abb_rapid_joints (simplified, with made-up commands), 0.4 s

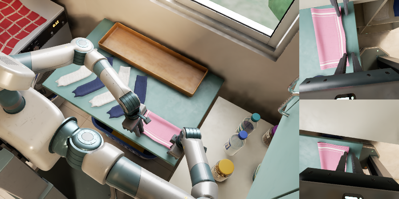R joints 62 92 -88 126 -95 62 -58, 358 -459 880, -1 20 -98, -100 0 1, 20. L joints 69 -15 -95 96 66 -81 23, 355 -286 880, 0 -21 -98, -100 -1 1, 20. Torso joints 760. Base. Camera -98 -544 2205, 42 21 -88, 53 -85 5
T_ROB_R: MoveAbsJ [62.2,91.6,-88.3,125.6,-94.9,62.2,-57.6], v10, fine, tool0;
T_ROB_R: g_MoveTo 19.6;
T_ROB_L: MoveAbsJ [69.4,-15.0,-95.0,96.2,65.7,-81.0,22.5], v10, fine, tool0;
T_ROB_L: g_MoveTo 19.7;
Set_torso [760.4];
Set_base [0.0,0.0,0.0];

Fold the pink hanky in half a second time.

T_ROB_R: MoveAbsJ [64.4,93.2,-85.8,127.3,-92.1,66.0,-57.6], v80, fine, tool0;
T_ROB_L: MoveAbsJ [72.0,-15.3,-93.1,98.0,68.2,-82.5,23.9], v80, fine, tool0;
Set_torso [761.4];
Set_base [-0.2,0.0,0.0];
